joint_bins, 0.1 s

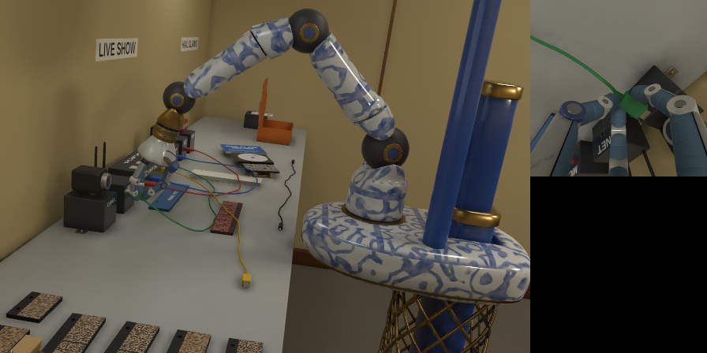R joints -15 37 -7 94 4 33 -3, 624 89 93, 29 2 -96, 94 17 29, 13, tips 0 -8 147, 22 12 147, -9 5 147. Torso joints 526. Base. Camera 248 1265 508, 7 -96 -27, -99 -11 12

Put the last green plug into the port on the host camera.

131 141 130 107 130 150 128 0 128 128 128 128 128 128 128 128 128 128 128 128 128
